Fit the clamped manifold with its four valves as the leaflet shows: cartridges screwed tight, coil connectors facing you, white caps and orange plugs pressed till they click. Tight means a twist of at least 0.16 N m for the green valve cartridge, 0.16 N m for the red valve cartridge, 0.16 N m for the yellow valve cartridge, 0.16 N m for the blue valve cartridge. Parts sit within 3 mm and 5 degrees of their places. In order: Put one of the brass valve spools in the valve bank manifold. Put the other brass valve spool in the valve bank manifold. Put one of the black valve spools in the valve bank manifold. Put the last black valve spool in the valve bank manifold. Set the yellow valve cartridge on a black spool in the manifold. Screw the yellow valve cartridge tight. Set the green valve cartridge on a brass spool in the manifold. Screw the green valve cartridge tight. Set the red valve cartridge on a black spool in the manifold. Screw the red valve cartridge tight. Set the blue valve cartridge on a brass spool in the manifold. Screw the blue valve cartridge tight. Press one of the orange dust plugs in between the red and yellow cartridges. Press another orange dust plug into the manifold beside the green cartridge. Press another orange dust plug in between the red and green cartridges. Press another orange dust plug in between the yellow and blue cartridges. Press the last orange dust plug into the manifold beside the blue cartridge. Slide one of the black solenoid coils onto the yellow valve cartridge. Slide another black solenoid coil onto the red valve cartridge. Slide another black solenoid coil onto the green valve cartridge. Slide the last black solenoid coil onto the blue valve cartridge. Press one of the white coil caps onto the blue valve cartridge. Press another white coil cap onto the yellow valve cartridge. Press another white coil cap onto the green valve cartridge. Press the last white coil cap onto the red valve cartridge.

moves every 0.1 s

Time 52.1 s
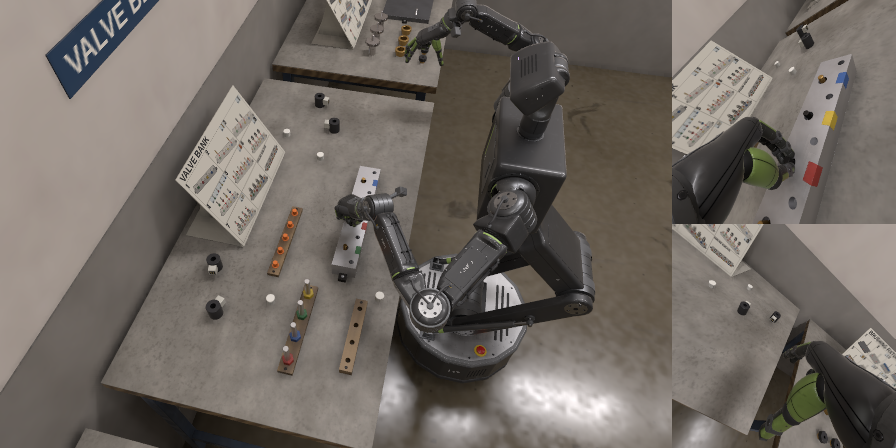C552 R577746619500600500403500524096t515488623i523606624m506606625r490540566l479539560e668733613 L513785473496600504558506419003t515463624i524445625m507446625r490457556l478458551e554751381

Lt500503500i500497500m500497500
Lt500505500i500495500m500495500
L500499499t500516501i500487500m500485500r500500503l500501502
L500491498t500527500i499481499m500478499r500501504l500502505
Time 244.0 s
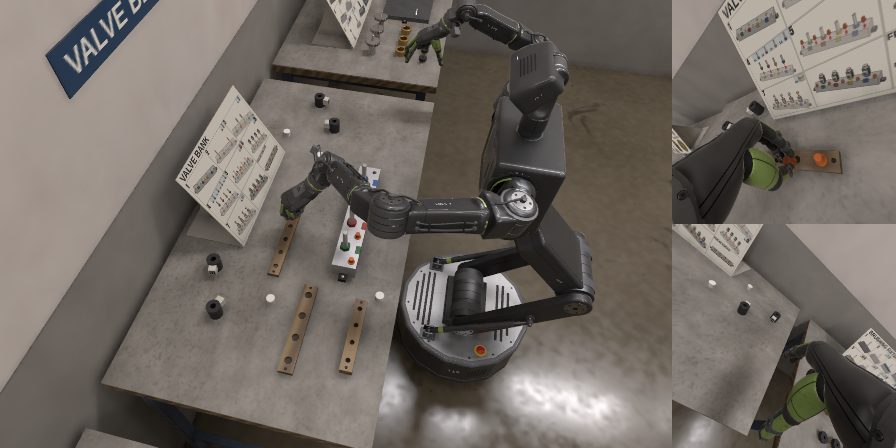C552 R577746619500600500403500524096t515488623i523606624m506606625r490540566l479539560e668732613 L471784481496600499596505528005t515464624i524444626m506444625r491459558l479459552e530715423

L543468517r499499499e505477498
L546470518500502499500t501486495i498508497m499507496e505478502
L547471519500502499500t502485495m499508496r500498499
L547471519500502500500
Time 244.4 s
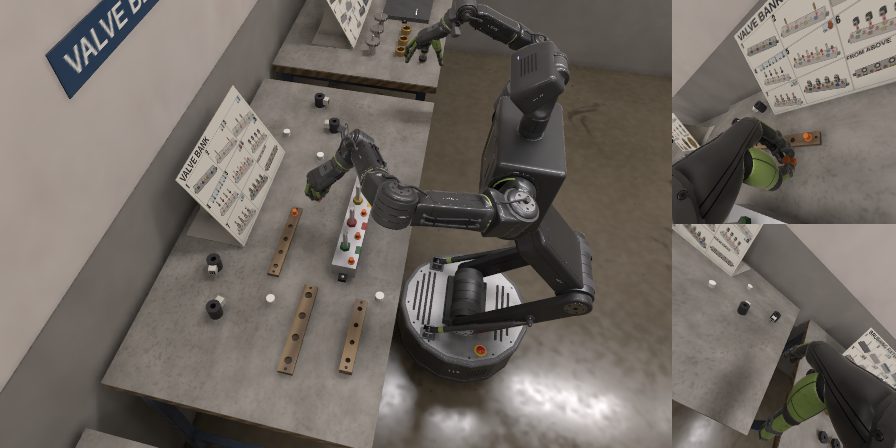C552 R577746619500600500403500524096t515488623i523606624m506606625r490540566l479539560e668732613 L490771489495600499596505526004t515464624i524444625m505444625r490458556l478459551e533706423

L547471519
L548473519500502499500t501485495i497509497e506479515
L550478520e506480519
L551486521500502499500e505485523
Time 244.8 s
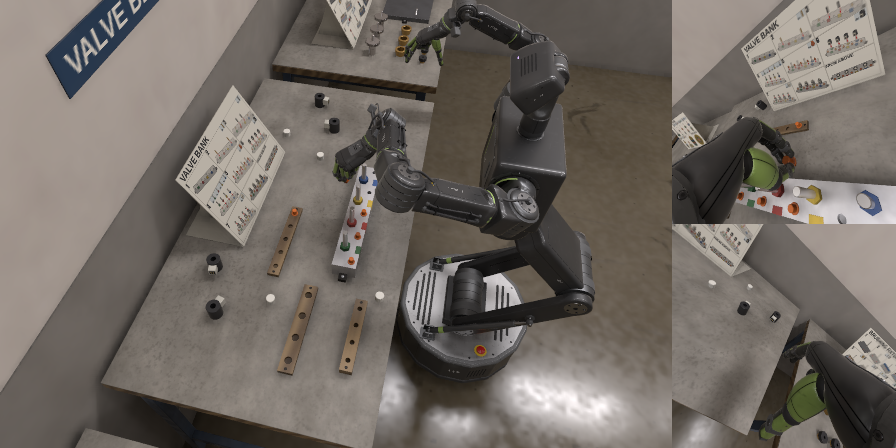C552 R577746619500600500403500524096t515488623i523606624m506606625r490540566l479539560e668732613 L511761498495600499597505524004t515463624i524444626m505444625r490457556l478459551e535697428

L549503520e501495527
L543520518e498504531
L529535512500501499500e495514527
L515542506t501488496i499508497m501506498e493520521
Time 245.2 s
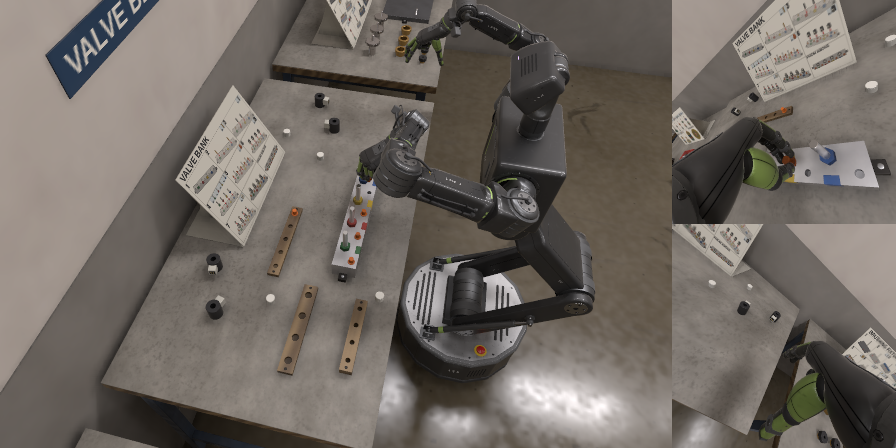C552 R577746619500600500403500524096t515488623i523606624m506606625r490540566l479539560e668732613 L527771505496600499597504522004t515463624i523444626m505444625r490457556l478459551e535698439

L505535501t501491497i499507497m501505498
L501522499
L501510499t501489496
hold
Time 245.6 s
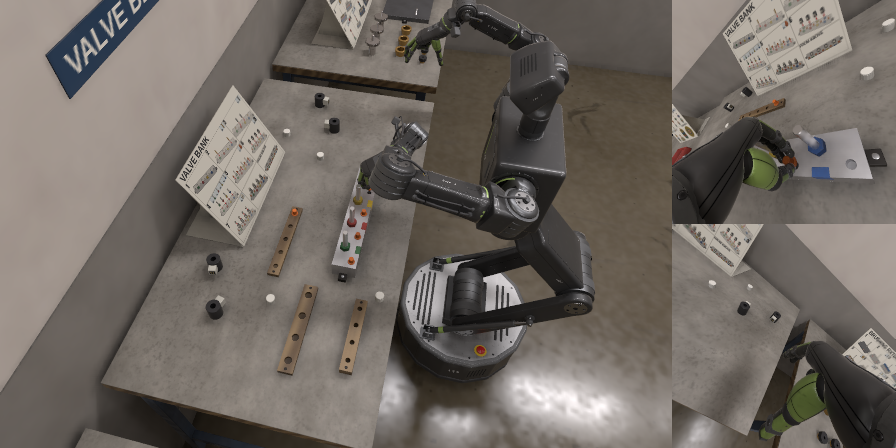C552 R577746619500600500403500524096t515488623i523606624m506606625r490540566l479539560e668732613 L527780505496600499597504522005t515464624i524444625m506444625r490457556l478459551e533704443

hold
L500499499
hold
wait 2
L499499499
